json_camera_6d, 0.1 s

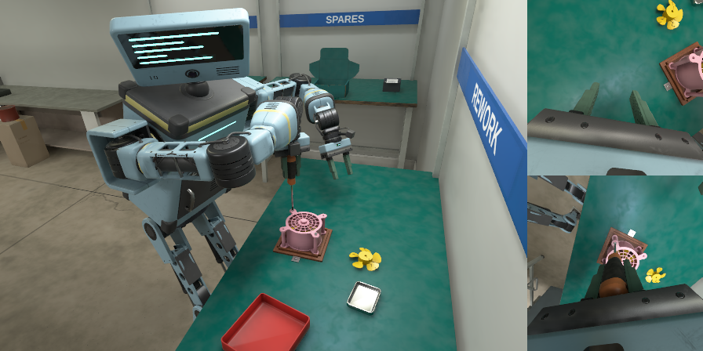R 88 -8 1086, 8 89 44, 96 -19 22, 30. L 290 -6 1261, 28 96 4, -89 27 -38, 55. Base. Camera 751, -6 -87 -49
{"right": {"position": [0.088, -0.008, 1.086], "rotation": [-0.285, -0.405, 0.869, 0.955, -0.193, 0.224], "gripper": 0.030}, "left": {"position": [0.290, -0.006, 1.261], "rotation": [0.372, -0.068, -0.926, -0.886, 0.270, -0.376], "gripper": 0.055}, "base": [0.000, 0.000, 0.000]}

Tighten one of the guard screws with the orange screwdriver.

{"right": {"position": [0.086, -0.003, 1.087], "rotation": [0.213, -0.435, 0.875, 0.976, 0.051, -0.213], "gripper": 0.000}, "left": {"position": [0.290, -0.006, 1.261], "rotation": [0.372, -0.068, -0.926, -0.886, 0.270, -0.376], "gripper": 0.055}, "base": [0.000, 0.000, 0.000]}
